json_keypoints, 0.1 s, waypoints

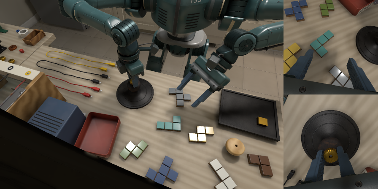R 444 -85 80, 0 1 -100, 66 75 0, 26. L 465 124 108, 51 -44 -74, -65 -76 0, 68. Base. Camera 794 107 555, -52 -24 -82, -35 94 -5
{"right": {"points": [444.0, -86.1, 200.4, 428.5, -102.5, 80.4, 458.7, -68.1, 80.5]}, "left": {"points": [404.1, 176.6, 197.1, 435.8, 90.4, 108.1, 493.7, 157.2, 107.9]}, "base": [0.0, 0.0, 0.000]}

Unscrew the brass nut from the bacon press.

{"right": {"points": [443.3, -86.5, 200.1, 443.0, -96.0, 80.0, 443.9, -75.9, 80.1]}, "left": {"points": [404.5, 176.2, 197.2, 436.2, 90.0, 108.3, 494.0, 156.8, 108.0]}, "base": [-0.1, 0.0, 0.000]}
